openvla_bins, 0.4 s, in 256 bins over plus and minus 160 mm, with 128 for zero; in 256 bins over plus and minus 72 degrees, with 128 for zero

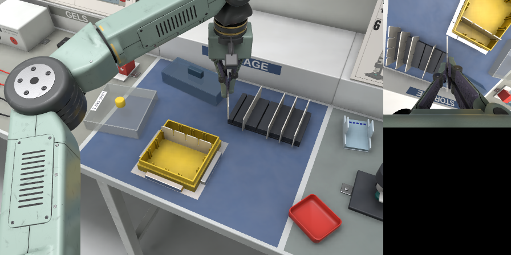R 80 -93 819, 4 65 76, -100 0 5, 1. Base. Camera 676, -4 -66 -75

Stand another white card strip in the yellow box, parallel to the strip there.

84 160 102 126 92 87 0 128 128 128
